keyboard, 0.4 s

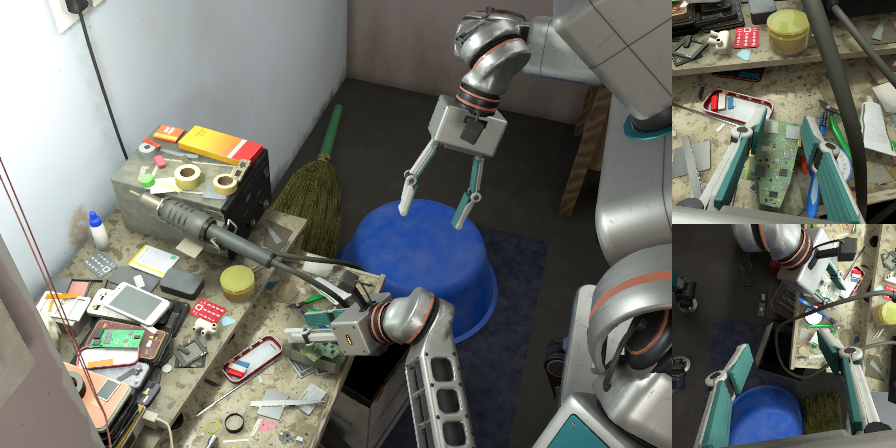R 161 768 790, -28 91 -31, -96 -28 5, 80. L -48 976 713, -70 60 39, 60 19 77, 43. Camera 1036, 0 71 70, 100 -1 0

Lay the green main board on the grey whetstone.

L> s1 x3
